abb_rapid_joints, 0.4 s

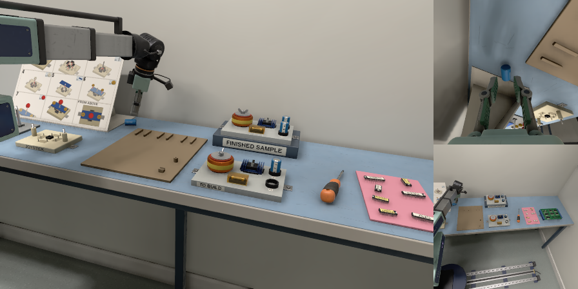R joints -73 86 116 116 18 -88 -132, 179 673 70, -30 5 -95, 39 -90 -17, 32. Torso joints 700. Base. Camera 734 -294 388, -23 90 -38, 96 27 6
MoveAbsJ [-73.4,85.6,116.3,116.3,17.6,-88.0,-132.3], vmax, fine, tool0;
g_MoveTo 32.0;
Set_torso [699.5];
Set_base [0.0,0.0,0.0];

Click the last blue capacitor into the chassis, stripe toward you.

MoveAbsJ [-74.1,83.5,117.0,117.0,17.7,-86.0,-132.7], vmax, fine, tool0;
